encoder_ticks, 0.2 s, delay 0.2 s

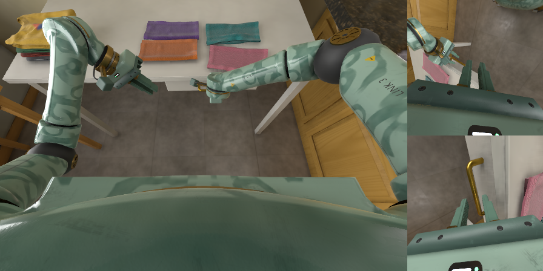R joints 88 8 -124 79 -157 61 -3, 582 -45 731, 57 1 -82, 82 2 57, 30. L joints 35 27 -13 108 118 -133 -92, 463 169 887, 0 -58 -82, -2 82 -58, 15. Torso joints 283. Base. Head 0 69. Camera 145 0 1291, 36 0 -93, 0 -100 0
3044,2140,632,2942,261,2743,2009,30,2441,2351,1896,3279,3395,535,1004,15,283,0,0,2048,2049,2830

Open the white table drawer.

3028,2131,635,2908,263,2726,2003,30,2441,2351,1896,3279,3395,535,1004,15,283,0,0,2048,2049,2830
